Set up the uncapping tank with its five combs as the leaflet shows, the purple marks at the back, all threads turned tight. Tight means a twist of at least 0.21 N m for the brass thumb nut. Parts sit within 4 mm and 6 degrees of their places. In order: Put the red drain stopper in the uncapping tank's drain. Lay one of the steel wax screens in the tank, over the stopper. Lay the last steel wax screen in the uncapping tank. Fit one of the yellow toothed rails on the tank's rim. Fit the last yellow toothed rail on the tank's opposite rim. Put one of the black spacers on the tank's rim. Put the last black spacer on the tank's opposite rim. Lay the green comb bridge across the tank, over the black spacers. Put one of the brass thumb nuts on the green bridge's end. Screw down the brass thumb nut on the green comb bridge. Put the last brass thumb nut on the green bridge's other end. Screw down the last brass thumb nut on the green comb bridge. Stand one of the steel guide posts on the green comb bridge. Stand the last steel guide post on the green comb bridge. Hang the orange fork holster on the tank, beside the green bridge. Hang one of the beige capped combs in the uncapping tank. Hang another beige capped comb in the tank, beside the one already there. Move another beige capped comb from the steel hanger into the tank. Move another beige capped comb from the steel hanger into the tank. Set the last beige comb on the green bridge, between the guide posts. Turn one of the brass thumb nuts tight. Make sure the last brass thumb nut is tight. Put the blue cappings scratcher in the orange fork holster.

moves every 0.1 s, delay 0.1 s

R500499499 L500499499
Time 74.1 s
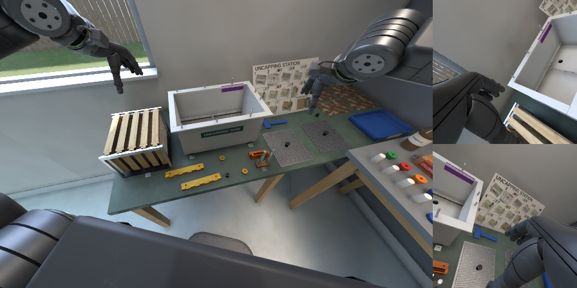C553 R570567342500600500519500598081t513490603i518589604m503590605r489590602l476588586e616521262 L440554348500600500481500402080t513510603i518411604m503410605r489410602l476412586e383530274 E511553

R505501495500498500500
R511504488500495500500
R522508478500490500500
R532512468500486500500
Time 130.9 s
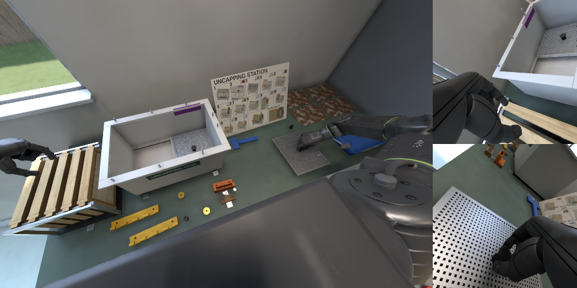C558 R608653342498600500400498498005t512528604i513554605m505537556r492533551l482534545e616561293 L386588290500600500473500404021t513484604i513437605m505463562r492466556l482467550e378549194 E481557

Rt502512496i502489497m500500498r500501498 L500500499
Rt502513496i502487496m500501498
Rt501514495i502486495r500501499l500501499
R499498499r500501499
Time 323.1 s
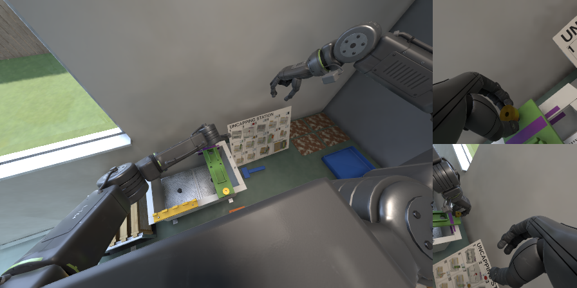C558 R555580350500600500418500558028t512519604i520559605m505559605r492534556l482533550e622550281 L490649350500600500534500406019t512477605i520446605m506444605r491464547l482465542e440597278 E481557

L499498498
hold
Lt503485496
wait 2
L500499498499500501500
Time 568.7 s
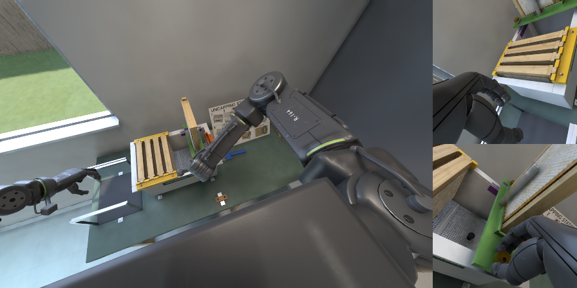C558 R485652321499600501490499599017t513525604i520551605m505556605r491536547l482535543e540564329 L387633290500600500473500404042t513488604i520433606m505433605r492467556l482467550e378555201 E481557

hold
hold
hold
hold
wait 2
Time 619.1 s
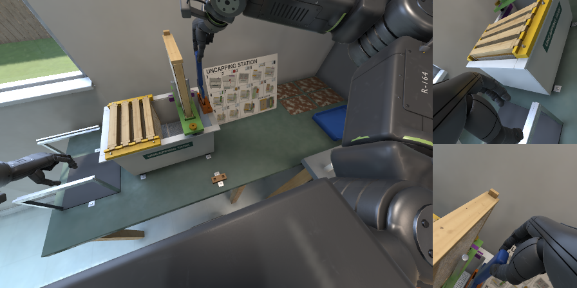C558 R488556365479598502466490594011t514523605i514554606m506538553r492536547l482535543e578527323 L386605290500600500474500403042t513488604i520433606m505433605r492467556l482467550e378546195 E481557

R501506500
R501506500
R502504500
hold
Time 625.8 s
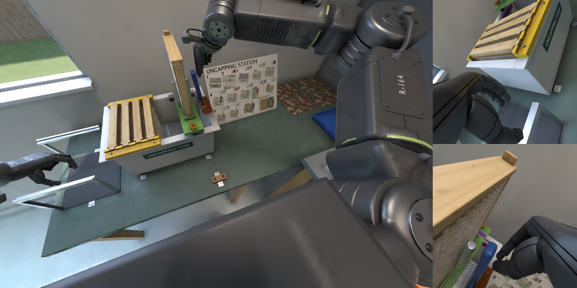C558 R487570368483598494467500594000t513531605i514543605m506536562r492534555l482533550e575531325 L386605290500600500474500403042t513488604i520433606m505433605r492467556l482467550e378546195 E481557

Rt500487500i499518500
Rt500486499i499518499
hold
Rt500495500
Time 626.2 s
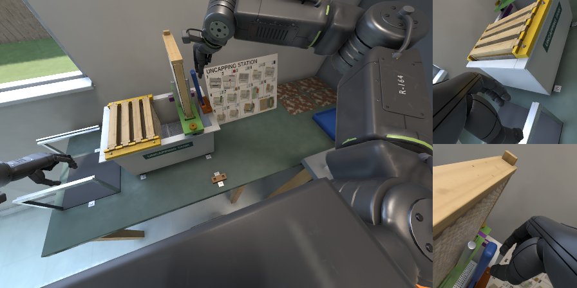C558 R487570368483598494467500594018t513518605i513561605m506536562r492534555l482533550e575531325 L386605290500600500474500403042t513488604i520433606m505433605r492467556l482467550e378546195 E481557

hold
hold
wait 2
R508499502t500501500i500499500
R515501505
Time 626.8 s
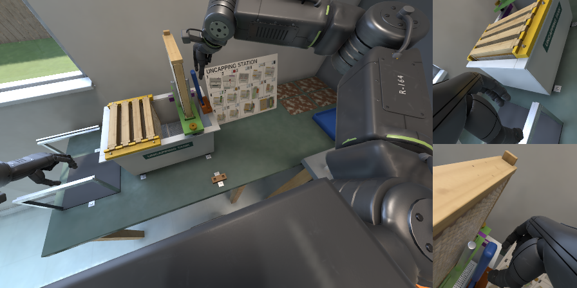C558 R487570368483598494467500594023t512515605i513564605m506536562r492534555l482533550e575532325 L386605290500600500474500403042t513488604i520433606m505433605r492467556l482467550e378546195 E481557

R522508506500500501500
R524519507500500503500
R521534505499500505500e520518495
R516547504498500507500e517522496
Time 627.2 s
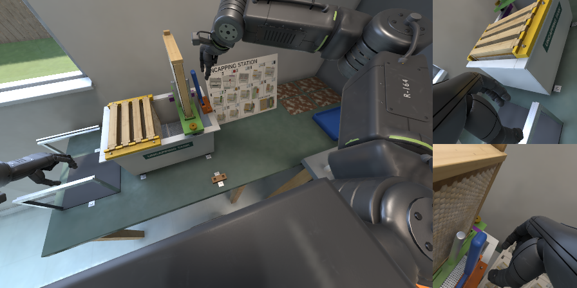C558 R493574370481598494466499594022t513516605i513563605m506536562r492534555l482533550e582536324 L386605290500600500474500403042t513488604i520433606m505433605r492467556l482467550e378546195 E481557

R512554502497500508500
R511556502497500508500
R511551502498500507500
R509544501498500506500
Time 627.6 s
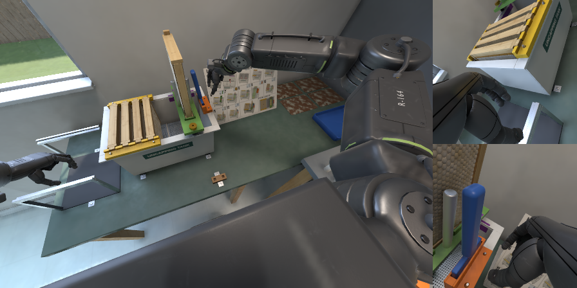C558 R497593371473596490466500594022t513516605i513563605m506536562r492534555l482533550e587545322 L386605290500600500474500403042t513488604i520433606m505433605r492467556l482467550e378546195 E481557

R503531499499500504500
R496519497
R493508496500500501500
R493503497
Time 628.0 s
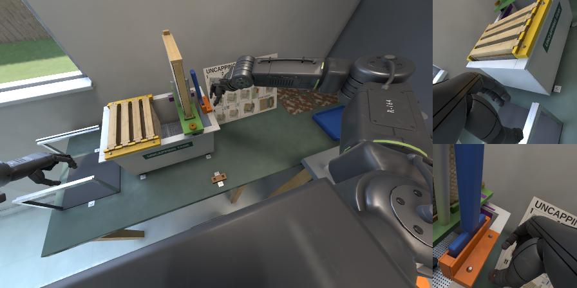C558 R497604371468594489466500594022t513516605i513563605m506536562r492534555l482533550e587550322 L386605290500600500474500403042t513488604i520433606m505433605r492467556l482467550e378546195 E481557

R494500497
R496500498
R498501498
R499502498
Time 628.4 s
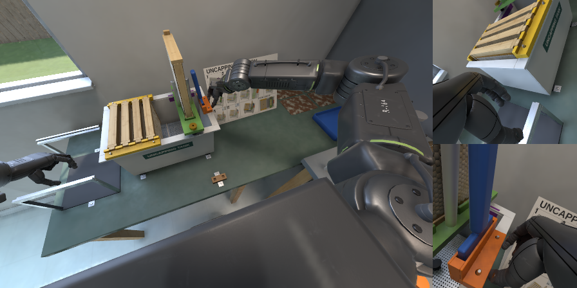C558 R495605371468594489466500594022t512516605i513563605m506536562r492534555l482533550e586550323 L386605290500600500474500403042t513488604i520433606m505433605r492467556l482467550e378546195 E481557

hold
R499501499
R500501499
Rt502499499
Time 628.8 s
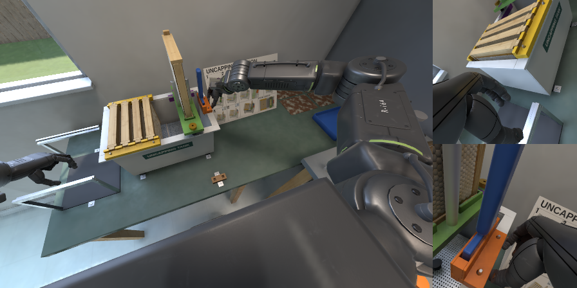C558 R495605371468594489466500594021t512516605i512563605m506536562r492534555l482533550e586551323 L386605290500600500474500403042t513488604i520433606m505433605r492467556l482467550e378546195 E481557

hold
hold
hold
R501500499
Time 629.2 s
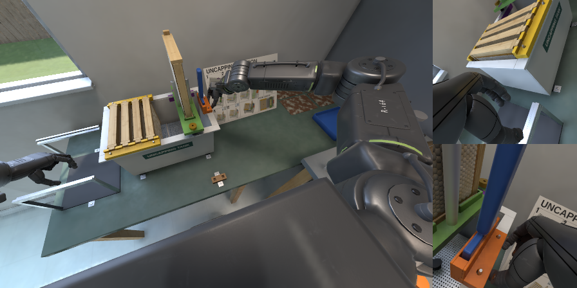C558 R495606371468594489466500594022t512515604i513563605m506536562r492534555l482533550e586551323 L386605290500600500474500403042t513488604i520433606m505433605r492467556l482467550e378546195 E481557

R503500499t502500501
R507498501500500501500
R513494503e508495497
R520482506e513489492
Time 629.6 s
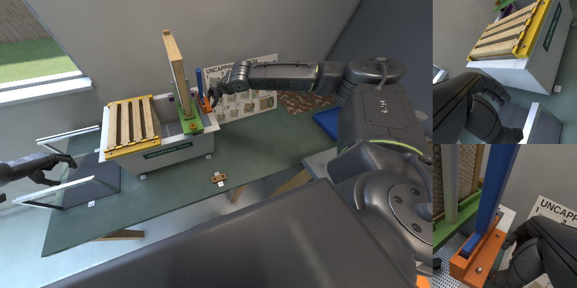C558 R497606371467594489466500594022t514515604i513563605m506536562r492534555l482533550e587550322 L386605290500600500474500403042t513488604i520433606m505433605r492467556l482467550e378546195 E481557

R527471508500500500500t499500500
R531463510
R531461510
R526466509
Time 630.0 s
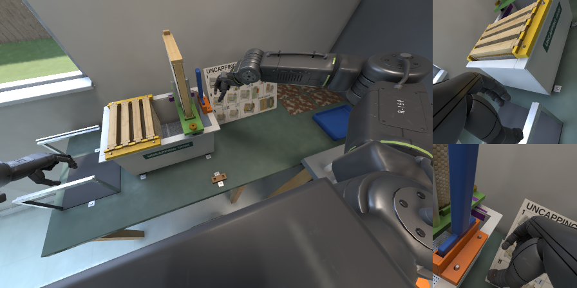C558 R506596374467594489466499594022t513515605i513563605m506536562r492534555l482533550e594546318 L386605290500600500474500403042t513488604i520433606m505433605r492467556l482467550e378546195 E481557

R520474506
R512485503
hold
hold
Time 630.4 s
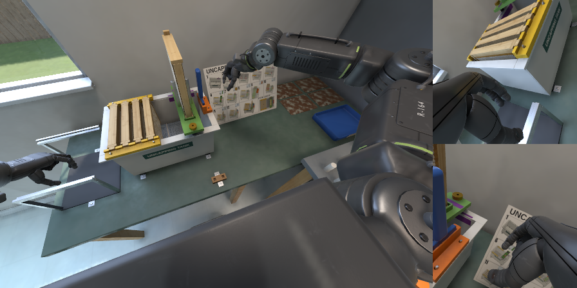C558 R512587376467594489466500594022t513515605i513563605m506536562r492534555l482533550e597544316 L386605290500600500474500403042t513488604i520433606m505433605r492467556l482467550e378546195 E481557

hold
hold
hold
R500500499
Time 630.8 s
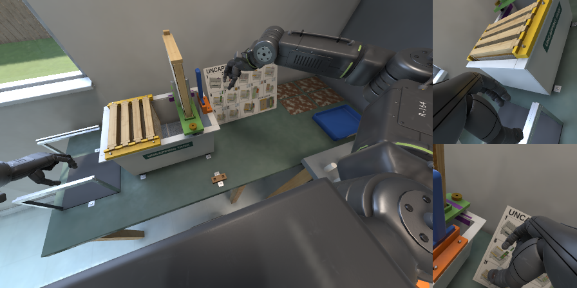C558 R512587377467594489466500594022t513515605i513563605m506536562r492534555l482533550e597544316 L386605290500600500474500403042t513488604i520433606m505433605r492467556l482467550e378546195 E481557

hold
hold
hold
hold
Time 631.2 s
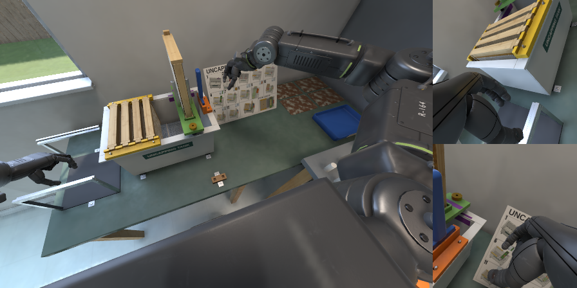C558 R512587377467594489466500594022t513515605i513563605m506536562r492534555l482533550e597544316 L386605290500600500474500403042t513488604i520433606m505433605r492467556l482467550e378546195 E481557

done
